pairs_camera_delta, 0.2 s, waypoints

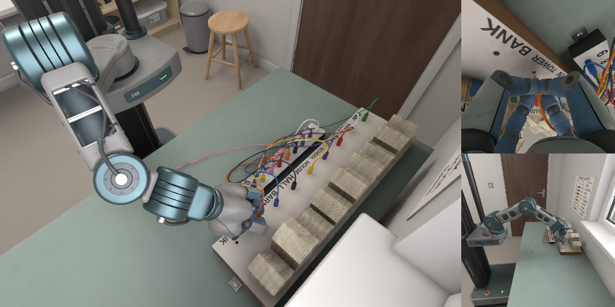R 55 146 619, 57 32 76, 52 -85 -3, 7, tips 0 -10 154, 9 0 154, 0 16 157, -16 0 157. Camera 1404, -5 -60 -80

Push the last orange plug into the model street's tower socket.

position x=+0 y=+4 z=+5 rotation rx=+0.0 ry=+0.1 rz=+0.0 grip=-7 thumb thumb_x=+0 thumb_y=+8 thumb_z=-5 index index_x=-16 index_y=+0 index_z=-11 middle middle_x=+0 middle_y=-23 middle_z=-14 ring ring_x=+23 ring_y=+0 ring_z=-14
